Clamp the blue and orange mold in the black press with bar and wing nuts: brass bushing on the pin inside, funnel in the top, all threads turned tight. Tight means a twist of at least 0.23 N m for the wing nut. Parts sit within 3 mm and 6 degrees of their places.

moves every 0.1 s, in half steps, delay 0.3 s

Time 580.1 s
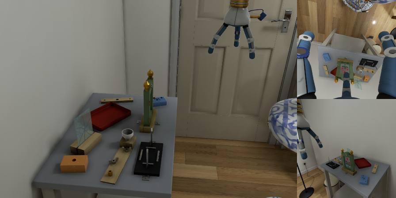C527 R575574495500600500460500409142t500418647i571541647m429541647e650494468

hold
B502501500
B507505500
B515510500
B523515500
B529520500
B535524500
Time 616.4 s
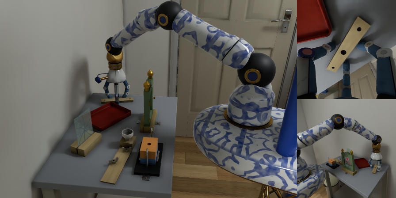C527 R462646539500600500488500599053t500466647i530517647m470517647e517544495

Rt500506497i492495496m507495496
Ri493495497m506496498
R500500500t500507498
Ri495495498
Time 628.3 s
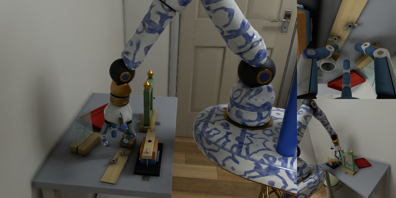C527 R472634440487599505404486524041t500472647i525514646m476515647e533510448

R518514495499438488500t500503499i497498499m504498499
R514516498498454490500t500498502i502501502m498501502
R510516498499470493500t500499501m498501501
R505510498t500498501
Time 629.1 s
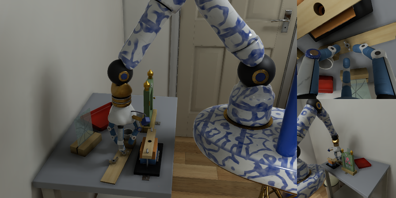C527 R479636438500600500411500455032t500476647i521512647m479512647e530513457

R500510500
R502520501
R500528500
R500530500
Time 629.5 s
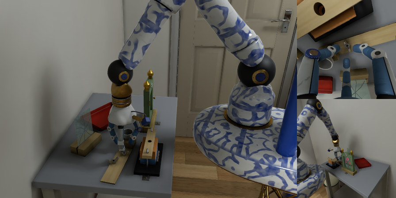C527 R479636438500600500411500455033t500475647i521512647m479512647e530513457

R500528500
R500522500
R500512500
R500504500
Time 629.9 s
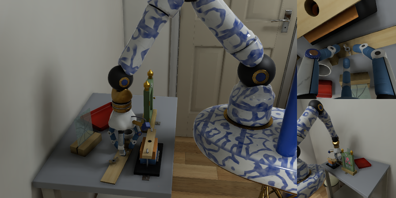C527 R479642439500600500411500455033t500475647i521512647m479512647e527515457

hold
Rt500503500i497498500m503498500
R500500500t500509500i492496500m507496500
Rt500506500i496498500m504498500
Rt500505498i494496497m506496497
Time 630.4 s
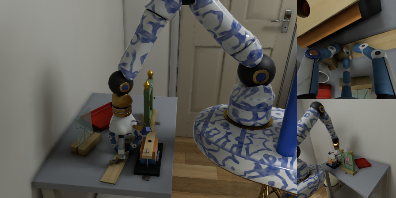C527 R479645439500600500411500455033t500475647i521512647m479512647e525517456

Rt500504498i493496497m507496497
hold
hold
hold
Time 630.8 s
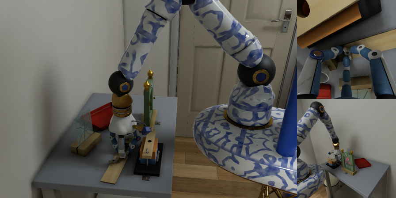C527 R479645439500600500411500455018t500483646i515508646m485509645e525517456

hold
R500502500
hold
hold
R500502500
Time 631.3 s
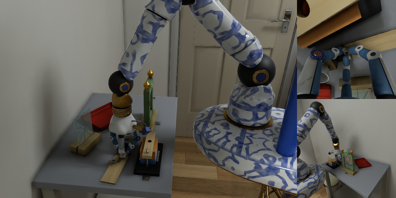C527 R479645439500600500411500455014t500484645i513507645m488507645e525517456

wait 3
R500490500i498499499m501500500
R503476499t500501500
R506456496
R513440490i499499500m501500500
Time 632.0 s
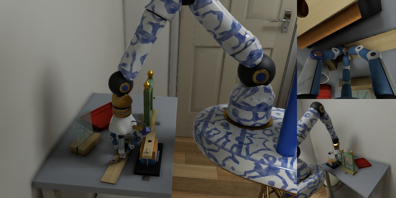C527 R479645438500600500411500455013t500484645i513507645m488507645e525517456

R527432475
R542432460
R554436447501502498500i498499499
R560444444
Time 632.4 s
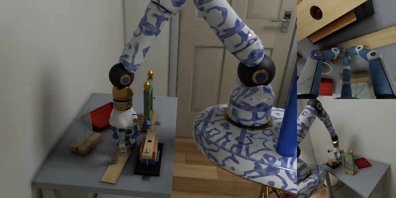C527 R480637438500600500411500455014t500484646i513507645m487507645e530512457

R557464446
R549482454499502497500
R535498465
R522506479
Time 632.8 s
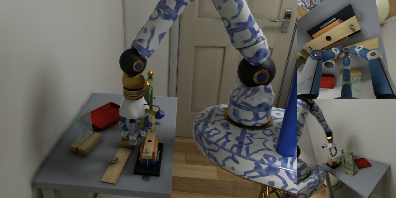C527 R490624428500600500410500455014t500485646i513507646m487507645e543504453

R510506491500500500500
hold
R500500500
hold
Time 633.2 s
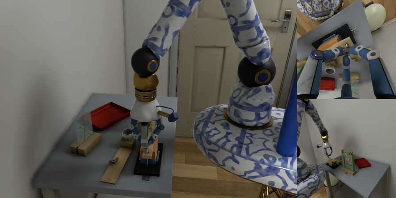C527 R498622420500600500410501456014t500485646i513507646m487507645e547502450

R500500500498500499500t500502500i497498499m502499499
R499502502493500501500t500502499i496498498m503498498
R499504502488500501500t500503499
R499506502i496498498m504498499
R499510502496500500500
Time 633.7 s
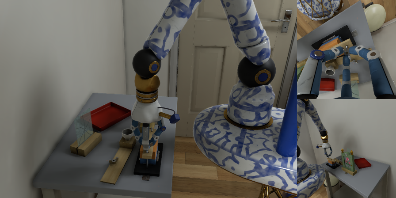C527 R498622420500600500410500456014t500485646i513507646m487507645e547502450

R500512500m503499499
R502512501
R500512500t500501500i497498499m502500499
R500512500
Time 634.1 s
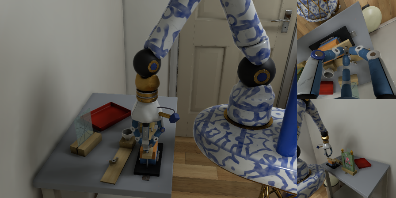C527 R498624420500600494410497456012t500486645i513507645m488506645e547502452

R500508500
hold
R500502500t500502499
Ri496498498m503499499
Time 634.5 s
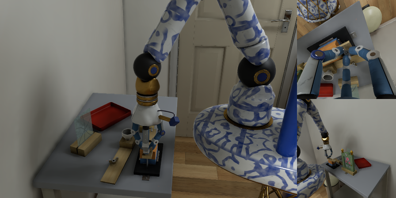C527 R498626420500600494410497456013t500485646i513507646m488506645e545503451

Rt500503499
R500502500500508500500t500505498i492496496m506497497
R500502500500520500500m507496497
R502500501500538500500t500505498i492495496
R502500501502560501500
R503502499502584501500m506497497
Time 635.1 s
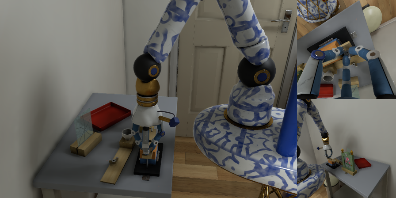C527 R498627420500600494409497458012t500486646i512507645m489506645e545503451

R503502499500602500500i493496497
R503500499500614500500i492496496
R503500499500616500500
R503502497500616500500
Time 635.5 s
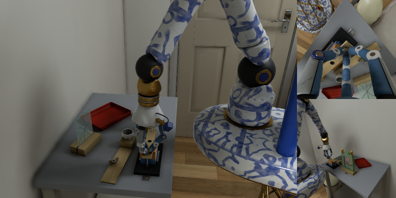C527 R498627420497600496400497497010t500486646i512507645m490505645e547502448

R503502497500618500500i492495496
R502500496500610500500
R502500496500602500500
R500500500499584497500t500503498i494496497m504498498
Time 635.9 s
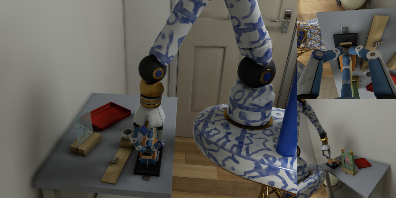C527 R499627420495600499430497572010t500486646i512507645m490506645e550502442

R497500503497568492500t500495500i501501499m496502500
R495498506495546491500t500487501i510506501m487507502
R497496507495524496500t500485501i513508501m485509502
R499496508t500486501m486509502
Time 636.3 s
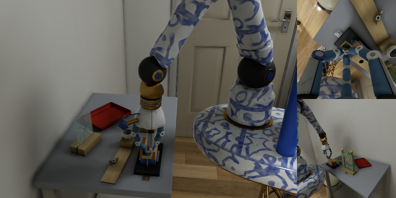C527 R499627420496600502495498600010t500486646i512507646m490506645e551502437

R500498509t500491500m493505500
R496500509500496500500t500498500m497502500
R492500512500492500500t500501500
R485500513500484500500
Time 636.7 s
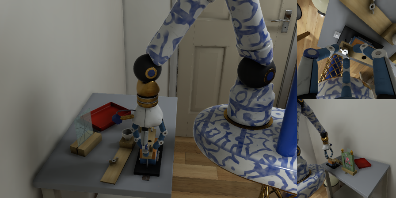C527 R499626421500600500517500599039t500471647i523514646m477513647e550502437

R476500515500476500500t500502500
R474500524500466500500t500503500
R478500534500458500500t500503500
R494498539502452501500
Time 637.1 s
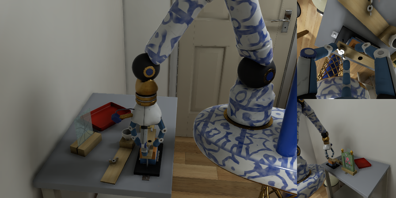C527 R497626423500600500511500599046t500468647i526515646m474515646e549503438

R514500533502450501500t500504499
R528500515500450500500
R532500492500452500500
R524500471500450500500
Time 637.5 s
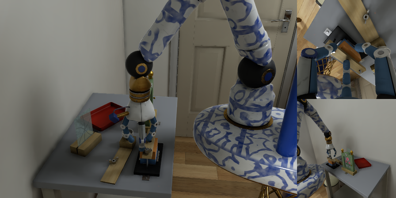C527 R493626429500600500482500598045t500468647i526515647m474515647e546503442

R508500453500450500500t500498500
R485500450500450500500
R466502454500450500500t500497501
R453500468500450500500t500496501
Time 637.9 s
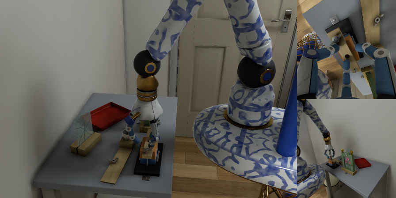C527 R499626429500600500449500586042t500474646i526515647m474515647e549501444

R448500488500450500500t500496501
R458500512500452500500
R474500530500452500500
R495500531499452502500
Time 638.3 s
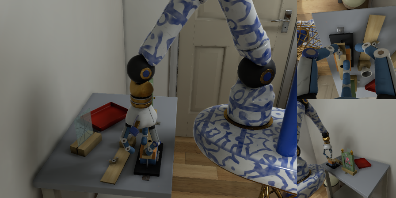C527 R493626420500600500421500562044t500471647i526515647m474515647e544504442

R520500529500450500500t500503499
R536500514500450500500t500502500
R543502491500450500500
R537502466500450500500
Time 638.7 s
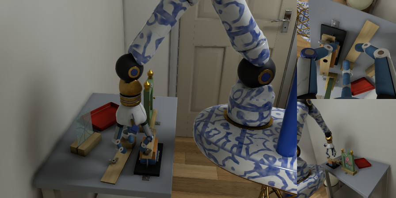C527 R487627423500600500405500531045t500468647i526515647m474515647e540506445

R524500447500450500500
R506500443501450498500
R486500448501450498500
R470500465500452500500t500499500
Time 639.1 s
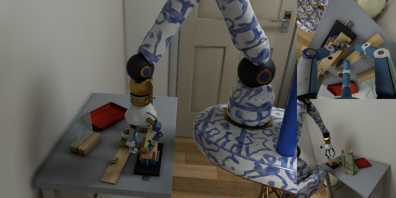C527 R494627422500600500400500495043t500471646i526515647m474515647e544504447

R463500486498452499500
R468500508498450499500
R481500527499452502500t500503499
R502500536499450502500t500503499
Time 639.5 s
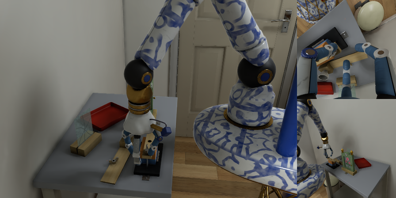C527 R493627412500600501408501460045t500468647i526515647m474515647e540506445

R527500534500450500500
R545500518500450500500
R556500497500450500500t500498501
R554500478500450500500
